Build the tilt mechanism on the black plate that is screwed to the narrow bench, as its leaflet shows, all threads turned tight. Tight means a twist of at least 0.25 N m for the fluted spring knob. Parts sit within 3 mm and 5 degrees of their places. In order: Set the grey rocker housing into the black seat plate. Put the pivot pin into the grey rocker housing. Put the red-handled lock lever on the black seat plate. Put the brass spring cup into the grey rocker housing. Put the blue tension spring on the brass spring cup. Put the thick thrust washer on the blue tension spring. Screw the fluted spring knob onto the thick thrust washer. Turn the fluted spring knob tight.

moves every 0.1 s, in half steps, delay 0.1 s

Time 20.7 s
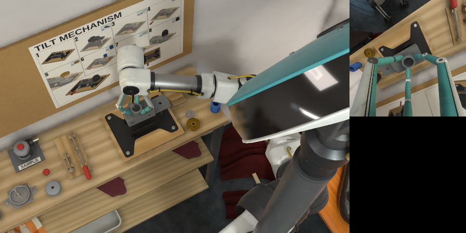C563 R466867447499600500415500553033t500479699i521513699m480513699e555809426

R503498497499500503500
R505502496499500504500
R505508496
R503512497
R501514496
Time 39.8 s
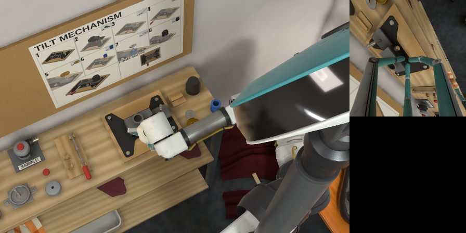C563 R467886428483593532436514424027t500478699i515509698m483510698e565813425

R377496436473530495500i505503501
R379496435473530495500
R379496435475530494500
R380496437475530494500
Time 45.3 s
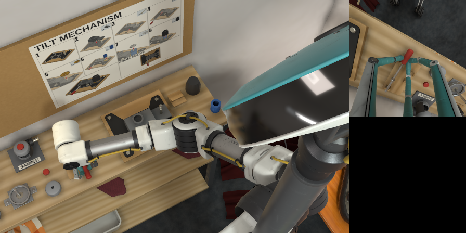C563 R419896401500600500410500456009t500480699i503505698m496505698e511814399

R509466497
R524460496
R552460492501500502500
R581464490503498501500
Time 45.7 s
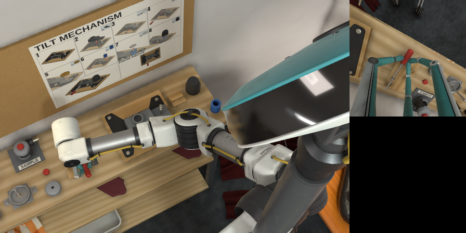C563 R420891401500600500410500457009t500480699i503505698m496505698e512813401

R610472486503498501500
R627478486503498501500
R634482483503498501500
R637482485
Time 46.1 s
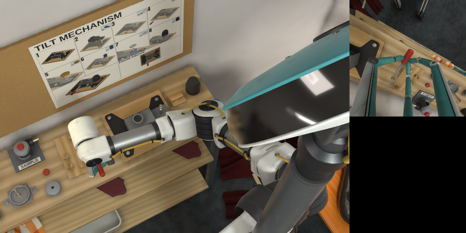C563 R435886400499600502410499456009t500480699i503505698m496505698e528817410

R638484482502498499500
R639484484504498499500e620508538
R636488483504496499500
R632492484
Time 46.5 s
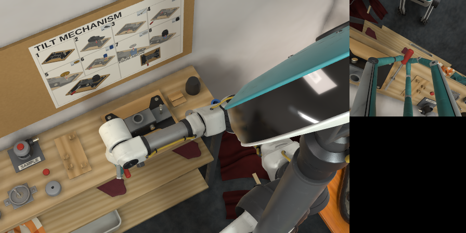C563 R460883398497600504411499455009t500480698i503505698m496505698e553821419

R618508485502498499500
R598526490502498499500
R568544493
R539552497
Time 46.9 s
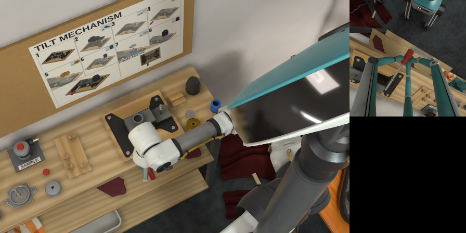C563 R479885396497600505412499453009t500480698i503505698m496505698e569822420

R513542506
R497530514
hold
R494504506
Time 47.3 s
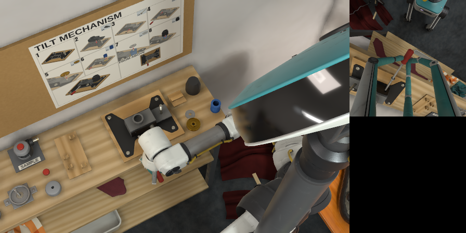C563 R482892397497600505412500453009t500480698i503505698m496505698e571824419

hold
hold
hold
hold
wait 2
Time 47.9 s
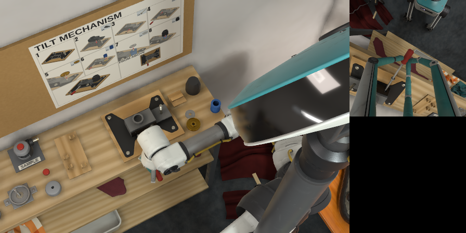C563 R481893398497600505412500453009t500480698i503505698m496505698e571824419

hold
R497496503500498500500
R495496508497496499500
R492496513
R492496513
R492498513500498500500
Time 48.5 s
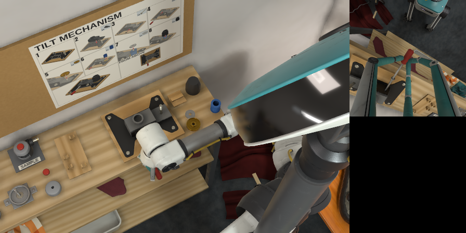C563 R480892400498600504412500452009t500480698i503505698m496505698e571823420

R492498513
R488498521
R482498528
R477496536
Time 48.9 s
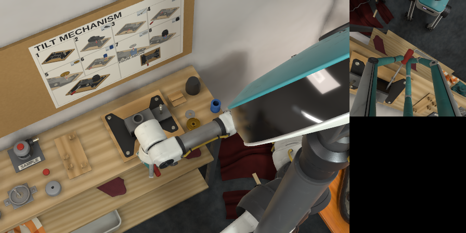C563 R479893403498600504413500451009t500480698i503505698m496505698e570822420

R476498540
R475496543
R478498540
R481496535
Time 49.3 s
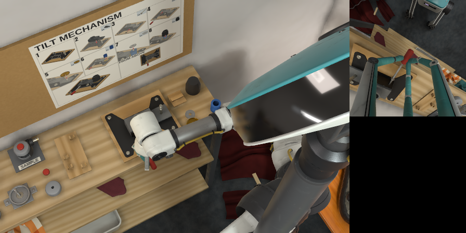C563 R475893411498600504413500451009t500480698i503505698m496505698e567820421

R484498527
R487496522
R489498517
R491496512
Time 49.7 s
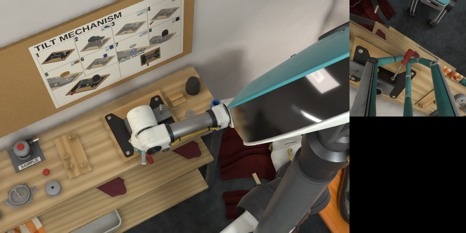C563 R472893415498600504413500451009t500480698i503505698m496505698e565819422

hold
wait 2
Ri475482486
Rt500518495i484488491m515489492
Rt500505499i503499499m497499499
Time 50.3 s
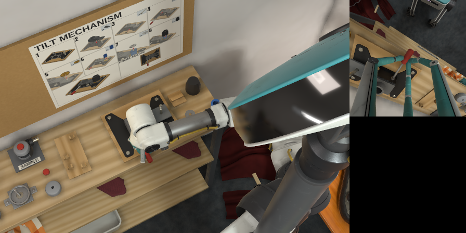C563 R472893415498600504413500451009t500480699i503505698m496505698e565819422

R498498501t500497501i516506502m485506502
Rt500495501i517507502m483507502
Rt500494501i516506502m485507502
Ri506503500m494503500
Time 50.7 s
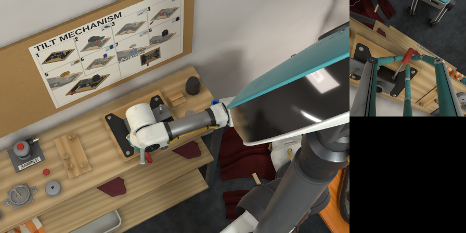C563 R472892416497600504413500451034t500476700i520512700m480512699e565819422

R501498497t500499500m499501500
Rt500501500i499500500
hold
R501494497
R502480499
R507462502
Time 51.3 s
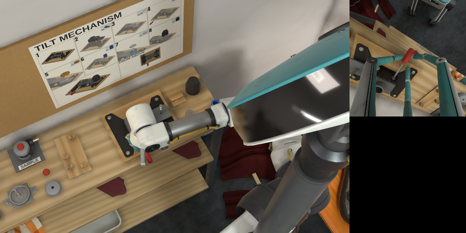C563 R472892416497600504413500451036t500476700i521512700m479513699e565819422

R524448515500498500500
R544446529499496498500t500497500i502501500m498501500
R573462550499494498500t500492500i507504500m493504500
R593484569497494499500t500487500i511506500m489506500e594460519
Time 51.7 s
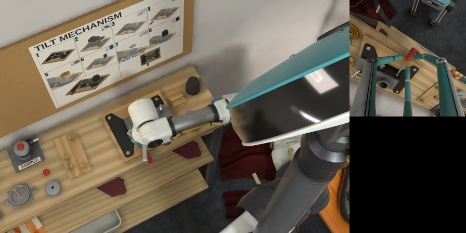C563 R476885419498600504413500450039t500474700i522513700m478513699e571815425

R608502580497492497500
R614512586497492497500t500495500
R616516586497492497500
R614518586497492499500
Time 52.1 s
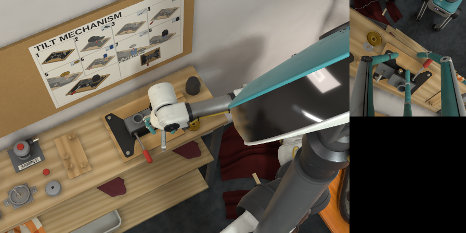C563 R491885430498600502415500447061t500463700i532518700m468519699e584810426

R608518582497492499500
R599520575497494499500
R576524558499494498500
R552526539
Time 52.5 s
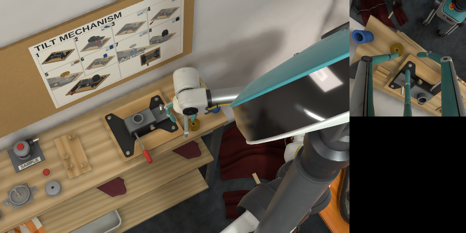C563 R509888444499600501418499443062t500463700i532518700m468519699e599805426

R528522520
hold
hold
hold
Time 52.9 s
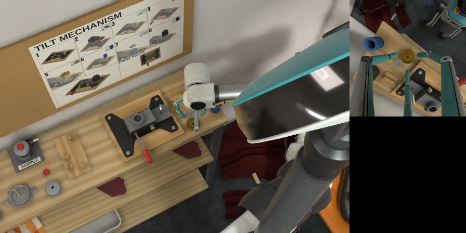C563 R516892449500600500419500442062t500463700i532518700m468519699e603804424

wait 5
R499508496
R499518496497500499500
R501530496
R501534496
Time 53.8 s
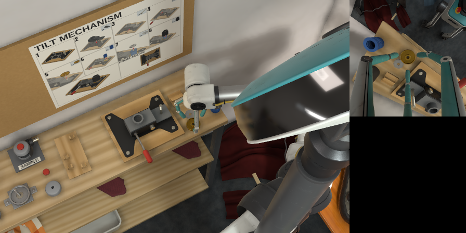C563 R516894449500600500419500442062t500463700i532518700m468519699e602805424

R501530496
R501524496
hold
R499506498
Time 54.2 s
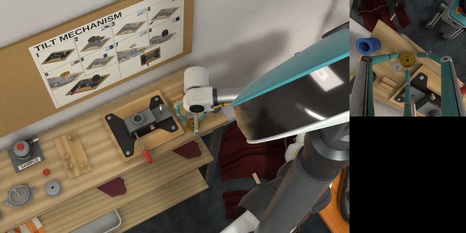C563 R516899448500600499419500442062t500463700i532518700m468519699e602807424

hold
Rt500503500i497498500m502499500
Rt500509500i492496500m507496500
Rt500512500i489494500m510494500
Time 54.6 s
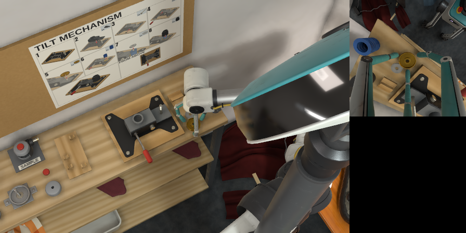C563 R516900449500600499419500442059t500464700i531518700m468518699e602807424

Rt500502500i498499500m502499500
Rt500504499i493496498m506496499
Rt500508497i488493496m512493496
Rt500511497i485492496m515492496
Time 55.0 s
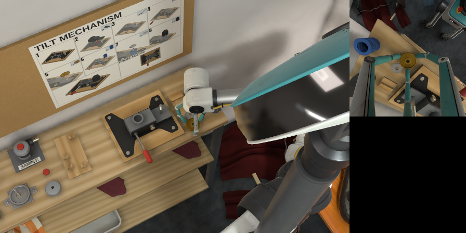C563 R516900449500600499419500442050t500469700i527516700m472516700e602807424

hold
Rm514492496
hold
Ri486493496
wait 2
R499490498
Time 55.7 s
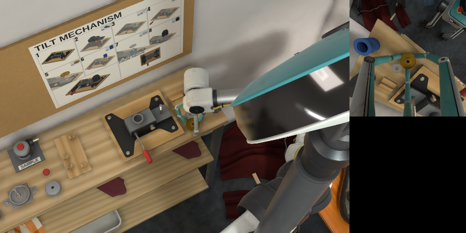C563 R516900449500600499419500442048t500471699i526515699m472516699e602807424

R499480498
R499466498
R495452498
R485430501500502500500
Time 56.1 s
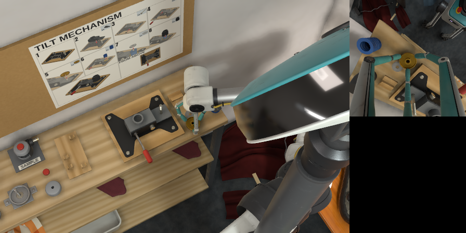C563 R516896449500600500419500442048t500471699i526515699m472516699e602806424

R468412505500504500500e483470519
R442402515500508500500t500509498i486494496m515492496
R416404522500510500500
R397416527500512500500
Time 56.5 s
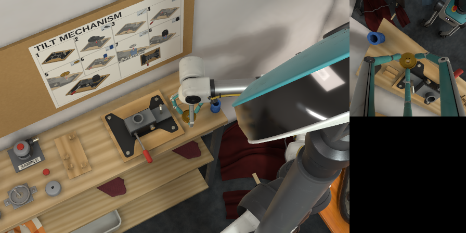C563 R510884450500600500417500444048t500471699i526515699m472516699e600803426

R387430530502514499500
R394450525502514499500
R408468522502512499500
R433494516
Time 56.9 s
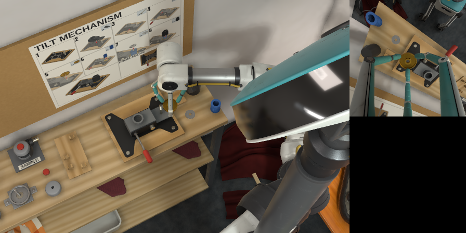C563 R493874455500600500413500450048t500471699i526515699m472516699e583802430

R459510510
R481516505501502502500
R494510500501502502500i485495496
hold
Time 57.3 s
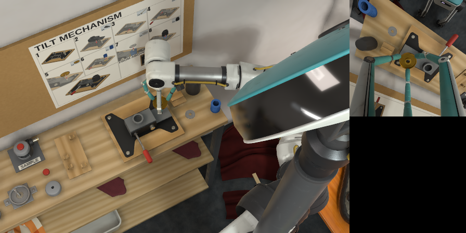C563 R486875458500600500412500453048t500471699i526515699m472516699e574803431

hold
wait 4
Rm515493496
hold
hold
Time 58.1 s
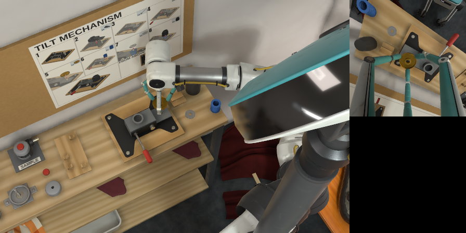C563 R486875458500600500412500453048t500471699i525516699m472516699e574803430

R501504496t500508498i487493497
R502510495
R502516495
R501516496
R501518497
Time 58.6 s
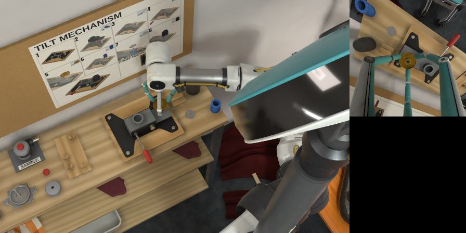C563 R486877457500600500412500453048t500471699i526515699m472516699e575804430

R501524496
R501538497
R501552497
R499556498i486494497m516492496
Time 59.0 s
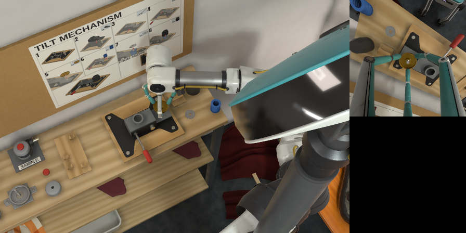C563 R486882457500600500412500453048t500471699i526515699m472516699e574805429

R499550496502500499500
R499538496
R501528496
hold
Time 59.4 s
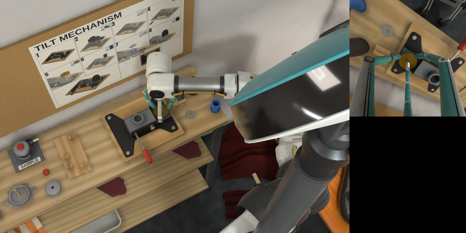C563 R486891457500600500412500453048t500471699i526515699m472516699e573809428

R499506498
hold
hold
Rt500506499i489496497m512494497
Rt500502500i496499499m504498499
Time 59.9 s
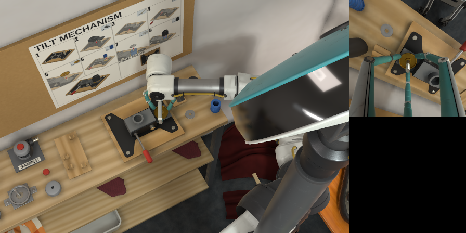C563 R486892457500600500412500453048t500471699i526515699m472517699e573810427

Rt500499500i501500500m499500500
Rt500499500i501501500m499501500
Rt500498499i502501500m499501500
Rt500498500i502502500m498501500
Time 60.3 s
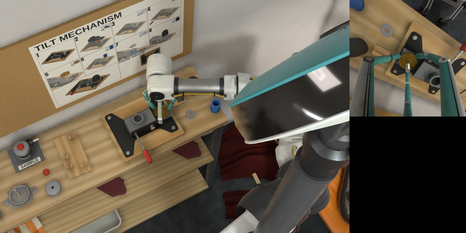C563 R486892457500600500412500453051t500469699i527516699m471517699e573810427

Rt500498500i503502500m498501500
Ri503502501m498501500
Rm499501500
Rm501500500
R499494498i503501501
R499480498t500499500
R501458497i500500499
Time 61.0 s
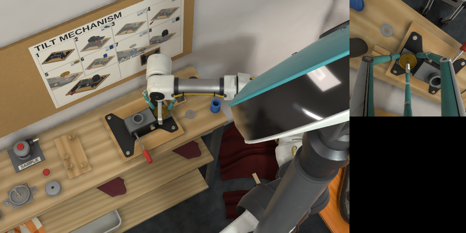C563 R486892457500600500412500453057t500467699i531518700m469518699e573810427

R504430499t500498500e512468515
R513410500t500499501
R529408502
R551420505t500502500i498499500m502498500
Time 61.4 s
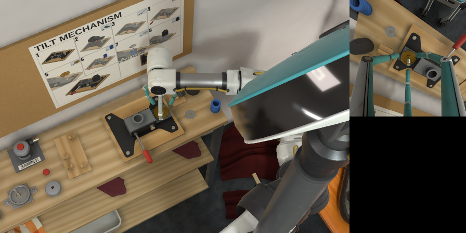C563 R487882457500600501412500453058t500465699i530518699m470518699e575806429

R582450509i497498500m503498500
R605478515t500507499i492495499m508495499
R624504519t500502500i498499500m501499500
R631518521t500504500i496498500m504497500
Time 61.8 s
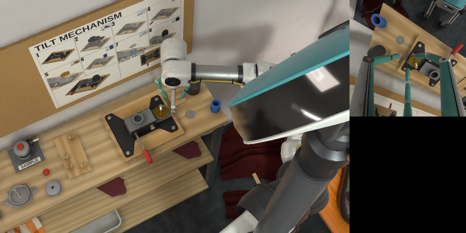C563 R503874460500600501412500453045t500471699i525514699m475515699e590800430

R635528520t500498501i502501501m497501501
R633530520i502501501
R626530518
R614530516
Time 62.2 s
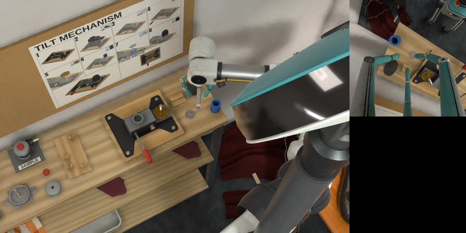C563 R522879463500600501412500453049t500469700i526515700m473515700e604798427

R587532511
R558530507
R530522502
hold
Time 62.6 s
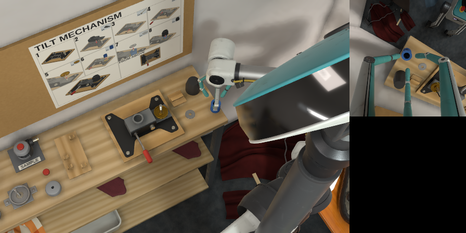C563 R536885466500600500412500453050t500469700i527516700m473515700e616795422

hold
hold
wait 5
R499514496
R499528496
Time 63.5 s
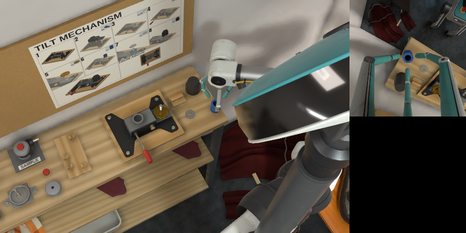C563 R537885466500600500412500453050t500469700i527516700m473515700e616795422

R499538496e492510501
R499534498500500500500
R499522496
hold
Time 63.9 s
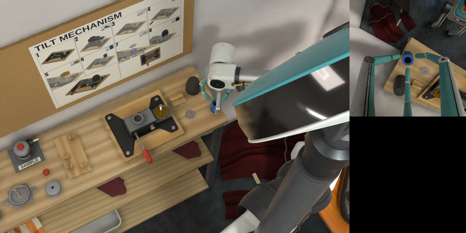C563 R537890466500600500412500453050t500469700i527516700m473515700e615797422

hold
Rt500503500i497498500m503499500
Rt500509500i492495500m508496500
Rt500512500i489494500m511494500
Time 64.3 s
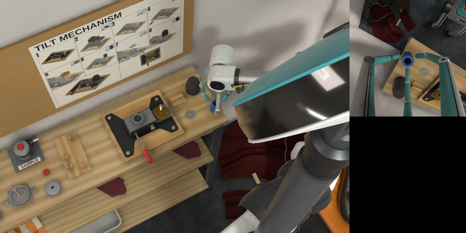C563 R537892465500600500412500453046t500471700i525515700m474515700e615797422

Rt500504499i495497499m505497499
Rt500507498i491495497m508495497
Rt500509496i488493495m511493495
Ri489493496m511494496
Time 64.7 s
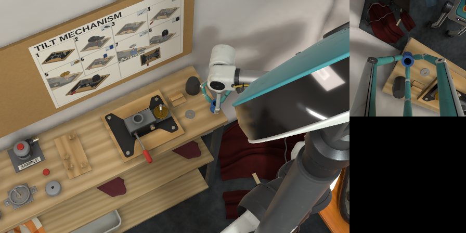C563 R537892465500600500412500453034t500477699i520512700m480512699e615797422

hold
Ri489493496
Rm511493497
Rt500509498i488492496
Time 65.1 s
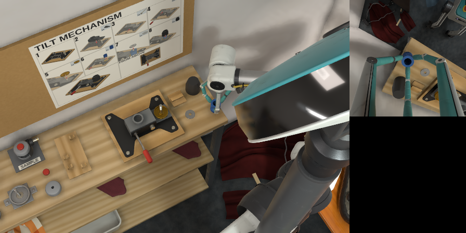C563 R537892465500600500412500453032t500478698i519511699m480511699e615797422

Rm512493496
hold
hold
R499488498
R499480498
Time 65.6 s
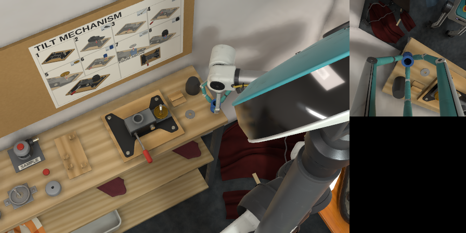C563 R537892465500600500412500453032t500477699i519511699m480511699e615797422

R490466497
R478458493
R449448489
R420442484
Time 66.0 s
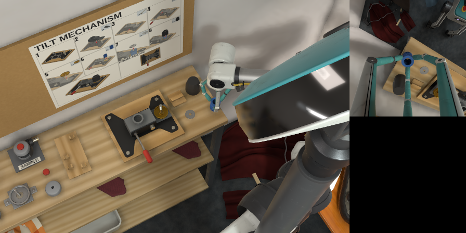C563 R536888465500600500412500453032t500477699i519511699m480511699e615796423

R395438480
R380434479
R373432478
R370432477
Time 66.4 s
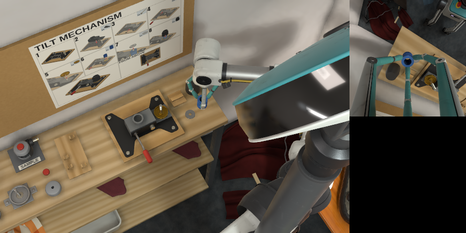C563 R521880463500600500412500453032t500477699i519511699m481511699e605798426

R372432476e392500526
R374436475e391496522
R386446477e400494517
R401464480e412498510
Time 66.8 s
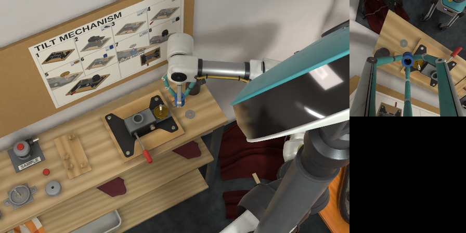C563 R500869460500600500412500453032t500477699i519511699m481511699e588799431

R431490486
R456510490
R478514493
hold
